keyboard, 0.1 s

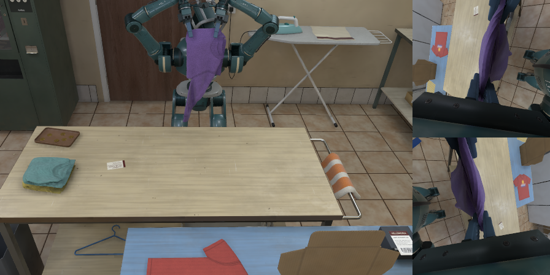R -58 709 1843, 23 83 -51, 4 -53 -85, 9. L 70 708 1846, -19 83 -52, -3 53 85, 10. Base. Camera 2050, 2 59 81, 100 -3 0

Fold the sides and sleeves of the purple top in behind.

R> x3 L> x3
